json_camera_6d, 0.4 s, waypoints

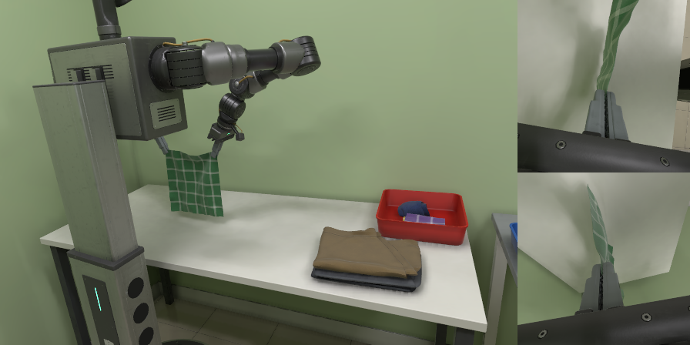R -169 -71 1374, -36 79 50, -49 29 -82, 2. L -387 -90 1497, 45 89 7, -48 30 -82, 2. Base. Camera 636, -8 -95 -30
{"right": {"position": [-0.169, -0.071, 1.374], "rotation": [0.794, 0.541, -0.277, -0.487, 0.294, -0.822], "gripper": 0.002}, "left": {"position": [-0.387, -0.090, 1.497], "rotation": [0.754, -0.335, -0.565, -0.482, 0.301, -0.823], "gripper": 0.002}, "base": [0.000, 0.000, 0.000]}

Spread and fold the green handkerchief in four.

{"right": {"position": [-0.182, -0.046, 1.354], "rotation": [0.804, 0.520, -0.289, -0.488, 0.298, -0.820], "gripper": 0.000}, "left": {"position": [-0.404, -0.065, 1.477], "rotation": [0.771, -0.303, -0.561, -0.484, 0.294, -0.824], "gripper": 0.000}, "base": [0.000, 0.000, 0.000]}
